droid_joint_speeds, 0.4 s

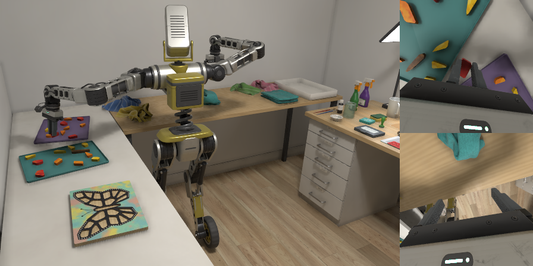R joints -8 110 27 121 -64 95 -142, 320 -338 257, 0 0 -100, 0 -100 0, 110. L joints 92 136 -97 100 78 -84 87, 59 656 87, -8 15 -99, 86 52 1, 24. Torso joints 394. Base. Camera -1632 554 750, 85 -35 -39, -37 -93 1

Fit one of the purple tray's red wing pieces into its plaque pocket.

[0.01, 0.01, 0.01, -0.01, 0.01, 0.01, 0.00, 0.00, -0.05, 0.34, 0.03, -0.03, 0.03, 0.02, -0.01, 1.00, -0.006, 0.000, 0.000, 0.000]
